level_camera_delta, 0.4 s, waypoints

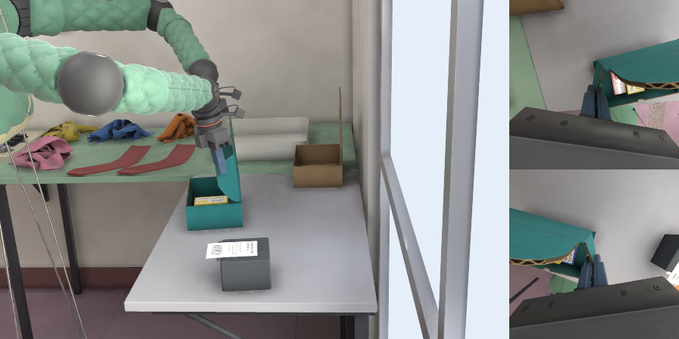R -118 561 1665, 16 99 6, 51 -3 -86, 2. L -133 561 1916, 17 99 -3, -41 4 -91, 2. Base. Camera 736, -2 32 95, 100 5 0

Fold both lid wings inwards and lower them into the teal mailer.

R489504512504535494498 L489504486497466493498 B500500500
